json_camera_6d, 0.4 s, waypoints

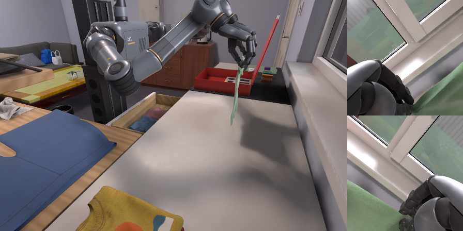R 233 -183 656, 16 90 40, 91 3 -42, 0, tips 16 46 120, 24 57 124, 6 57 124, -13 54 121. L 320 -280 842, 15 91 39, -90 -4 43, 0, tips 15 -45 120, 24 -56 124, 6 -56 124, -13 -51 121. Base. Camera 1199, 0 -88 -47
{"right": {"position": [0.233, -0.183, 0.656], "rotation": [0.394, -0.433, 0.811, 0.905, 0.030, -0.424], "gripper": 0.000, "thumb": [0.016, 0.046, 0.120], "index": [0.024, 0.057, 0.124], "middle": [0.006, 0.057, 0.124], "ring": [-0.013, 0.054, 0.121]}, "left": {"position": [0.320, -0.280, 0.842], "rotation": [-0.403, 0.418, -0.814, -0.903, -0.036, 0.429], "gripper": 0.000, "thumb": [0.015, -0.045, 0.120], "index": [0.024, -0.056, 0.124], "middle": [0.006, -0.056, 0.124], "ring": [-0.013, -0.051, 0.121]}, "base": [0.000, 0.000, 0.000]}

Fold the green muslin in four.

{"right": {"position": [0.234, -0.186, 0.654], "rotation": [0.394, -0.434, 0.810, 0.905, 0.027, -0.426], "gripper": 0.000, "thumb": [0.021, 0.071, 0.106], "index": [0.024, 0.040, 0.116], "middle": [0.006, 0.047, 0.120], "ring": [-0.013, 0.054, 0.121]}, "left": {"position": [0.322, -0.284, 0.840], "rotation": [-0.403, 0.418, -0.814, -0.903, -0.033, 0.429], "gripper": 0.000, "thumb": [0.021, -0.072, 0.105], "index": [0.022, -0.038, 0.116], "middle": [0.006, -0.047, 0.119], "ring": [-0.013, -0.051, 0.121]}, "base": [0.000, 0.000, 0.000]}
